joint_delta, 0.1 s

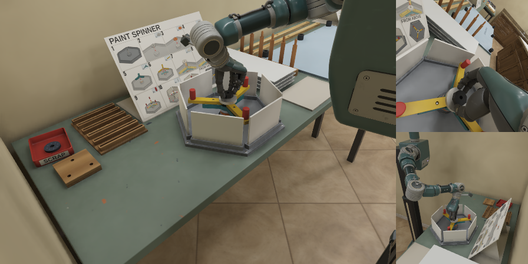R joints 57 53 -80 105 50 -111 152, 448 -298 101, 0 1 -100, -20 -98 -1, 31, tips 12 23 124, 23 70 125, 5 68 125, -10 42 56, -22 41 51. Torso joints 859. Base. Camera 70 386 529, 47 -64 -60, -82 -56 -5

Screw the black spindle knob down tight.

R518565434598381615302509t503494500i500506500m501507500r500500503l500499502 B500500500
